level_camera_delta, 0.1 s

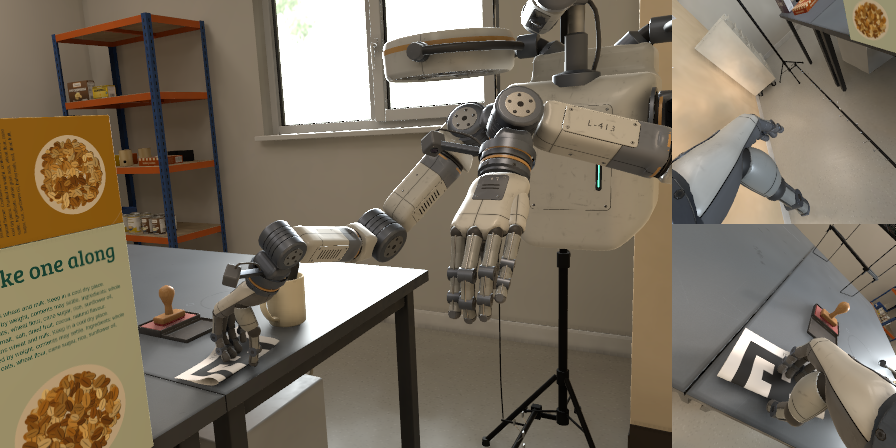R -192 381 931, 0 100 -1, -84 1 54, 41, tips 15 15 124, 21 71 125, 4 71 125, -12 72 121, -28 73 109. L 150 205 641, 0 100 0, 54 0 84, 96, tips 15 12 123, 21 -106 124, 4 -106 125, -13 -107 122, -28 -104 102. Camera 1136, -1 17 98, 100 7 0

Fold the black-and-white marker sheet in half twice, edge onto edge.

R502501499496500494506t500499500i500505500m500506500r500504500l500505500 L500500500
